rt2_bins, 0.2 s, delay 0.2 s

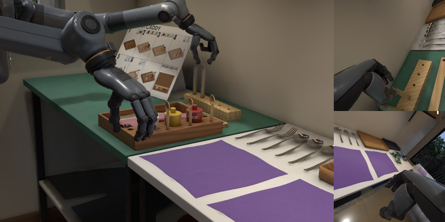R 412 -489 956, 0 -1 -100, 76 -65 0, 55, tips 16 11 124, 27 82 125, 6 83 125, -16 83 121. L 765 168 976, 4 1 -100, -98 19 -4, 24, tips 17 -27 124, 25 -67 124, 6 -67 124, -13 -41 66. Base. Camera 294 -1378 1264, 20 94 -29, 98 -21 2

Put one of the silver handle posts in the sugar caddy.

0 128 128 128 128 128 128 107 128 128 128 128 128 128 128 128 128 128 128 128 128 128 118 128 128 128 192 128 128 128 128 128 128 128 128 128 128 128 128 128 128 128
